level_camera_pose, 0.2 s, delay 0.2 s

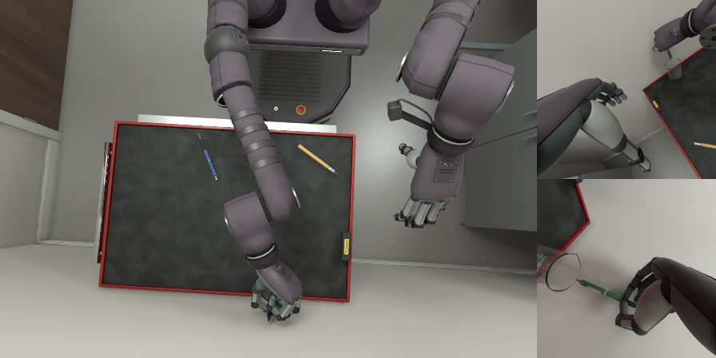R -3 805 -220, -28 47 -84, 95 0 -31, 0, tips 17 30 122, 17 50 124, 7 35 71, -9 34 62, -22 33 56. L 254 697 59, 0 100 0, 6 0 100, 114, tips 15 24 137, 21 -109 141, 4 -109 140, -13 -110 136, -28 -111 118. Camera 1011, -1 100 9, 100 1 0
R499701195472547416595500469000t500500500i500500500m500500500r500500500l500500500 L563674265500600500506500600114t500500500i500500500m500500500r500500500l500500500

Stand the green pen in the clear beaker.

R501716198472548417595499468000t500502499i500497498
